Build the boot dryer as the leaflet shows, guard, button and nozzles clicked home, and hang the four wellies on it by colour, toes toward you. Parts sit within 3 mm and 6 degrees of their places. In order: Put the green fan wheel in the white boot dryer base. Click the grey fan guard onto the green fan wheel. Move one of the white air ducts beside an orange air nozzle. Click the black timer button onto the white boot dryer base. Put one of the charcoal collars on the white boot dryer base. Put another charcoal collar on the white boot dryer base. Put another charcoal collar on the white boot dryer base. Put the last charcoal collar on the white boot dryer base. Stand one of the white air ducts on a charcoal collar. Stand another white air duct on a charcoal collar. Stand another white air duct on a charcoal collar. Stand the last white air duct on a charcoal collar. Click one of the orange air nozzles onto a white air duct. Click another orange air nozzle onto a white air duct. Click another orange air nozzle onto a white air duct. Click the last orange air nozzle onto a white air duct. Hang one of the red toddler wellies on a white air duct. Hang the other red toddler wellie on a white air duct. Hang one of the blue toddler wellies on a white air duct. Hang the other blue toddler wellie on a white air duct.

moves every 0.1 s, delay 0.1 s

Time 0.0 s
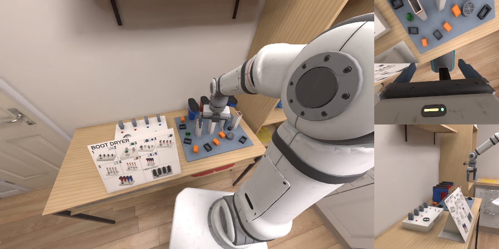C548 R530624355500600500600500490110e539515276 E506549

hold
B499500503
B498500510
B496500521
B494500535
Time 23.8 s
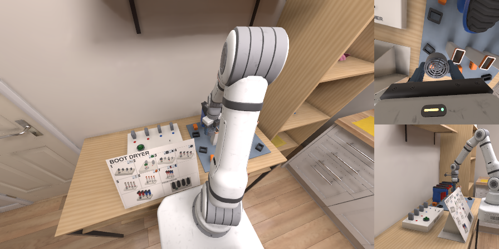C547 R531651377501600500582499558057e529523315 E483547

R444506496500505501500
R443507496500505501500
R444507497500504501500
R444508497500504501500
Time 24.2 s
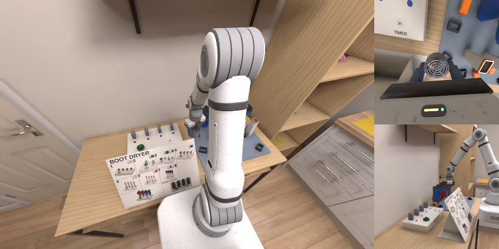C547 R507653375500600500585500552057e519523315 E483547

R444509497500505501500
R444509497500505501500
R444510497500504501500
R444511496500504501500
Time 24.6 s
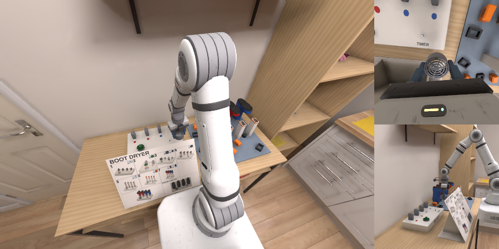C547 R483657373500600500589500546057e508526318 E483547

R444511496500504500500
R444511497500505500500
R444512497500505501500
R444513497500504501500
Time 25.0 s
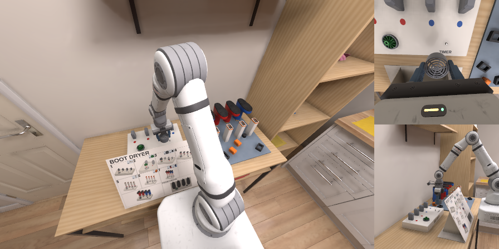C547 R460662371501600500592499540057e495531321 E483547

R444513497500504501500
R445513496500505501500
R446514496500505501500
R448514497500504501500
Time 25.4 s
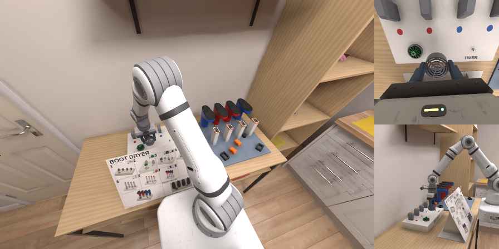C547 R436667369500600500594500534057e481539323 E483547

R459514497500503500500
R473513498
R487508499500501501500
hold
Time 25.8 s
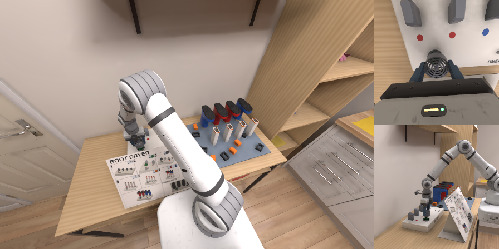C547 R421673368500600500595500530057e470547324 E483547

hold
hold
R501508500
R501516500501500500500
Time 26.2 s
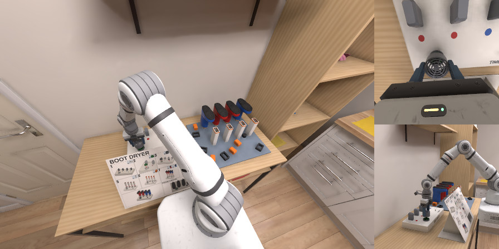C547 R420673368499600500595501530057e470548325 E483547

R500518500
R500513500
R500510500
R500508500
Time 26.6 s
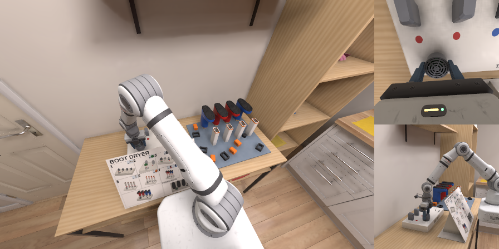C547 R420680368500600501595500530057e467551327 E483547

R500505500
R500502500
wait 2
R500504500
R500508500
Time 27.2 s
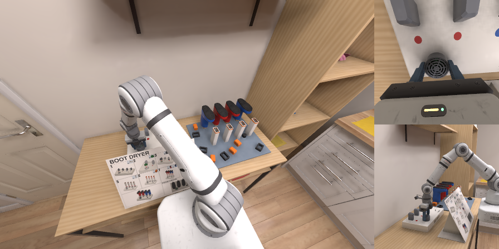C547 R420682368499600501595500530057e467552327 E483547

R500511500
R500514500
R500515500
R500516500
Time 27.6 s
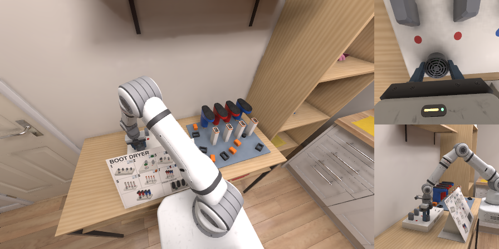C547 R420682368499600501595500530057e466553328 E483547

hold
R500516500
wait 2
R500509500500500500500
R500503500
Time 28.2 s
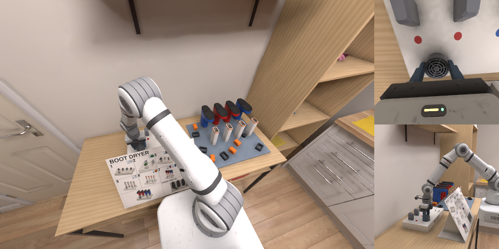C547 R419682369499600502595500530057e465553328 E483547

R500499500
R500497500
hold
hold
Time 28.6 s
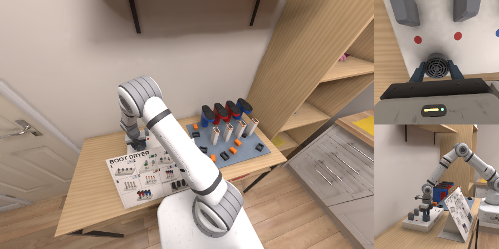C547 R420682368499600502595500530057e467552327 E483547

R500497500500500500513
hold
hold
hold
hold
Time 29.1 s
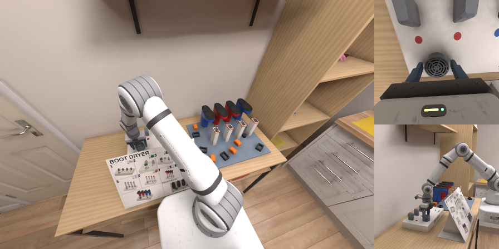C547 R420681368499600502595500530070e467552327 E483547

hold
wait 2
R501487500
R502473500500500500474
R511464502
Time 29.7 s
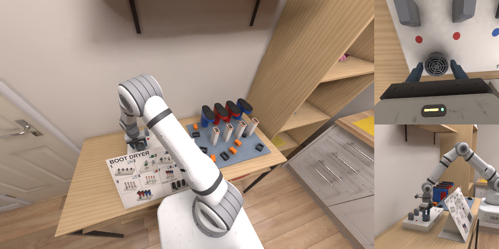C547 R421678368499600502595500530070e468551326 E483547

R524465504
R538470508
R548477510
R553483511
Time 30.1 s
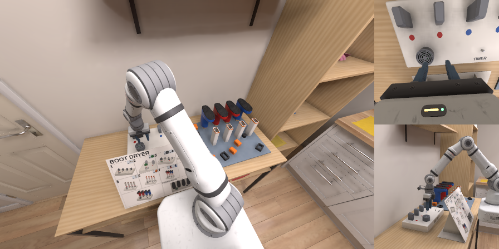C547 R432664370499600502595501530044e477541323 E483547

R554487511
R555488511
R555489511
R555489511
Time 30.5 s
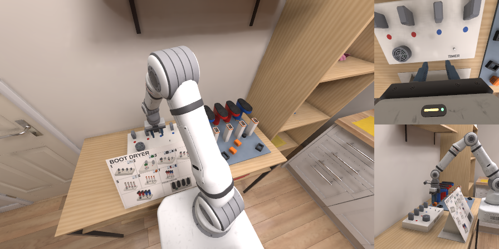C547 R456659375499600502595501530044e491533322 E483547

R555490511
R555491511
R555491511
R555492511
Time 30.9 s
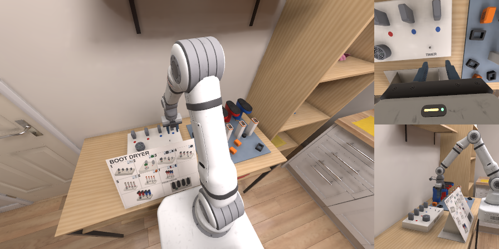C547 R479654380499600501595501530044e504528321 E483547

R555492512
R556493512
R556493511
R556494511499500499500
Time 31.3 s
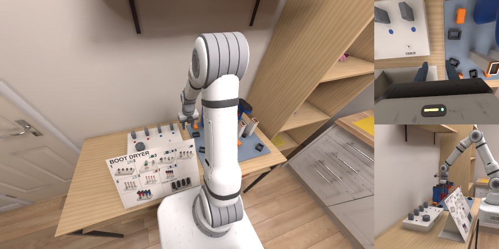C547 R503651385499600502595501530044e515526320 E483547

R555494512
R555495512
R556496512
R556497512
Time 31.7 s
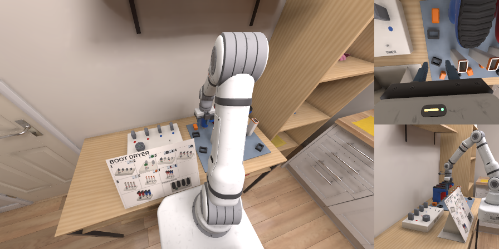C547 R526649390499600501595501530044e525526321 E483547

R556497512
R556497512
R556498511
R556499511
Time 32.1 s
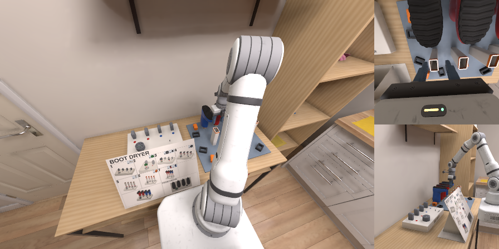C547 R550648395499600501595501530044e535528325 E483547

R556499512
R556499512
R556500511
R556501511
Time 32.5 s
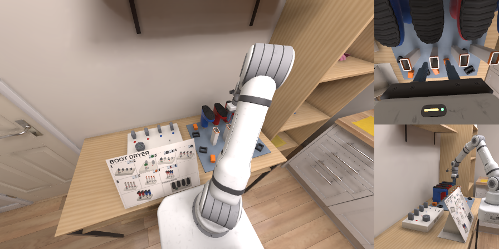C547 R574647400499600501595501530044e546533329 E483547

R555501511500500499500
R555501512
R555502512
R555506511
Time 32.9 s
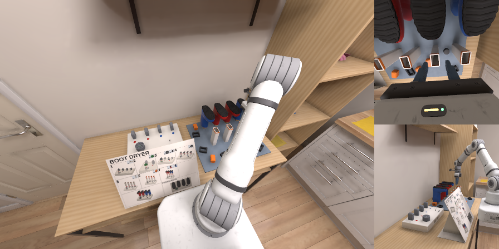C547 R598648405500600500595500530044e558541334 E483547

R552510510
R538515508
R522518505
R509512502
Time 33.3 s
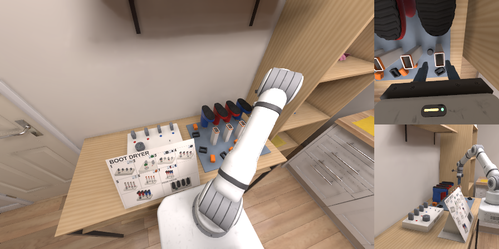C547 R617653409499600500595500530044e569552339 E483547

hold
hold
hold
hold
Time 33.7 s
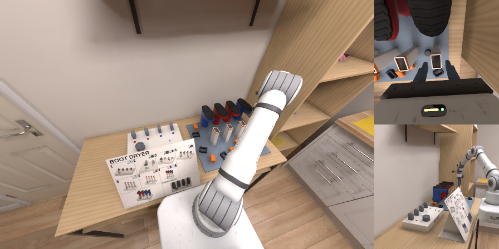C547 R618655409500600500595500530044e571554340 E483547

hold
R499508500
R499516500
R500521500
R500521500
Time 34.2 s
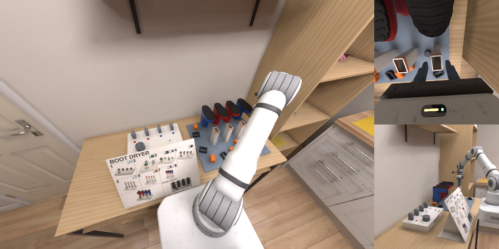C547 R618658409500600500595500530044e572556341 E483547

R500519499
R500517500
R500510500
hold
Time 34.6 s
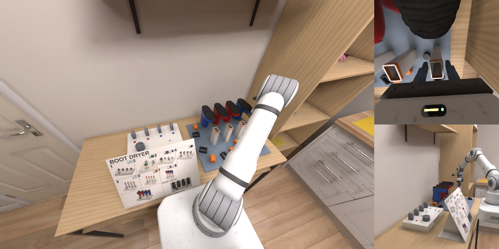C547 R618667409500600500595500530044e573559343 E483547

hold
R500500500500500500481
hold
hold
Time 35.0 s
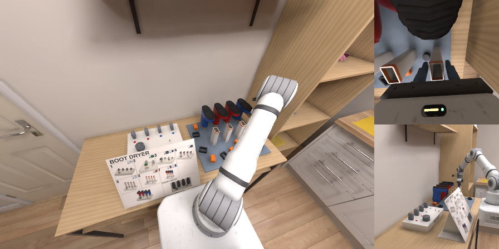C547 R618668409500600500595500530040e573560344 E483547

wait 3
R500499500500500500495
hold
hold
R500500500
R500498500
R500488500
